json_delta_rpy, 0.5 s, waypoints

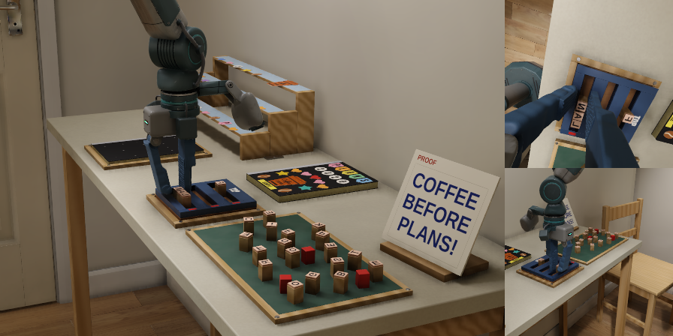R 641 184 28, 0 0 -100, 94 -33 0, 21. Camera -233 -922 502, 66 69 -30, 73 -69 0

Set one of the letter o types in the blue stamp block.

{"arm": {"position": {"x": 1.5, "y": -0.3, "z": 7.0}}}
